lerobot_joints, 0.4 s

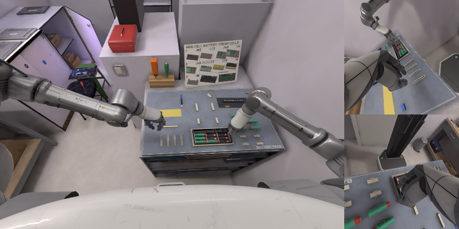R joints 14 58 -30 114 77 -90 -90, 447 -379 85, 19 -21 -96, -62 73 -28, 21, tips 16 32 134, 25 70 135, 7 69 135, -11 44 71. L joints 73 54 -109 126 50 -22 12, 445 67 147, 0 0 -100, 2 100 0, 12, tips 16 -36 134, 25 -65 135, 6 -65 135, -11 -44 71. Torso joints 916. Base. Camera 126 -4 751, 55 -2 -84, -4 -100 0
{"right_j1.pos": 14.0, "right_j2.pos": 57.7, "right_j3.pos": -30.1, "right_j4.pos": 113.6, "right_j5.pos": 76.7, "right_j6.pos": -90.1, "right_j7.pos": -90.2, "right_grip.pos": 20, "right_thumb_x.pos": 15.5, "right_thumb_y.pos": 32.0, "right_thumb_z.pos": 133.8, "right_index_x.pos": 25.5, "right_index_y.pos": 69.6, "right_index_z.pos": 135.4, "right_middle_x.pos": 7.2, "right_middle_y.pos": 69.0, "right_middle_z.pos": 135.4, "right_ring_x.pos": -10.8, "right_ring_y.pos": 43.5, "right_ring_z.pos": 71.0, "left_j1.pos": 73.0, "left_j2.pos": 54.1, "left_j3.pos": -109.0, "left_j4.pos": 126.4, "left_j5.pos": 50.3, "left_j6.pos": -22.0, "left_j7.pos": 12.3, "left_grip.pos": 12, "left_thumb_x.pos": 16.2, "left_thumb_y.pos": -36.5, "left_thumb_z.pos": 134.0, "left_index_x.pos": 25.4, "left_index_y.pos": -64.8, "left_index_z.pos": 135.4, "left_middle_x.pos": 6.5, "left_middle_y.pos": -65.0, "left_middle_z.pos": 134.8, "left_ring_x.pos": -10.7, "left_ring_y.pos": -43.6, "left_ring_z.pos": 71.2, "t1.pos": 915.7, "forward.pos": 0.0, "left.pos": 0.0, "turn_left.pos": 0.0}

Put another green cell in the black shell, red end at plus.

{"right_j1.pos": 21.2, "right_j2.pos": 61.1, "right_j3.pos": -39.7, "right_j4.pos": 107.2, "right_j5.pos": 76.8, "right_j6.pos": -97.2, "right_j7.pos": -130.9, "right_grip.pos": 20, "right_thumb_x.pos": 14.9, "right_thumb_y.pos": 31.4, "right_thumb_z.pos": 133.8, "right_index_x.pos": 25.5, "right_index_y.pos": 69.6, "right_index_z.pos": 135.4, "right_middle_x.pos": 7.2, "right_middle_y.pos": 69.1, "right_middle_z.pos": 135.4, "right_ring_x.pos": -10.7, "right_ring_y.pos": 43.7, "right_ring_z.pos": 70.4, "left_j1.pos": 73.0, "left_j2.pos": 54.2, "left_j3.pos": -108.9, "left_j4.pos": 126.4, "left_j5.pos": 50.3, "left_j6.pos": -22.0, "left_j7.pos": 12.3, "left_grip.pos": 12, "left_thumb_x.pos": 16.1, "left_thumb_y.pos": -37.1, "left_thumb_z.pos": 133.4, "left_index_x.pos": 25.3, "left_index_y.pos": -64.3, "left_index_z.pos": 135.3, "left_middle_x.pos": 6.5, "left_middle_y.pos": -65.0, "left_middle_z.pos": 134.7, "left_ring_x.pos": -10.6, "left_ring_y.pos": -43.5, "left_ring_z.pos": 70.4, "t1.pos": 915.6, "forward.pos": 0.0, "left.pos": 0.0, "turn_left.pos": 0.0}
